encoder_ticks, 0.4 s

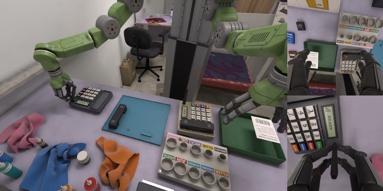R joints 15 41 3 44 146 107 118, 617 -344 59, 0 0 -100, 97 23 0, 10, tips 18 -13 146, 18 13 146, -18 5 146, -18 -6 145. L joints 37 -24 81 58 115 154 -167, 393 429 217, 0 0 -100, 42 -91 0, 126, tips 18 74 147, 18 -74 147, -18 -74 147, -18 74 147. Torso joints 778. Base. Camera 804 339 579, -57 -47 -68, -61 79 -3
2222,2509,2081,2554,3710,3261,3389,10,18,-13,146,18,13,146,-18,5,146,-18,-6,145,2468,1780,2974,2702,3358,3798,149,126,18,74,147,18,-74,147,-18,-74,147,-18,74,147,778,0,0,2048

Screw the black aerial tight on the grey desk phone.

2224,2457,2089,2635,3687,3313,3894,0,18,1,139,18,-10,135,-18,-18,133,-18,17,133,2468,1780,2974,2703,3358,3797,149,126,18,74,147,18,-74,147,-18,-74,147,-18,74,147,778,0,0,2048
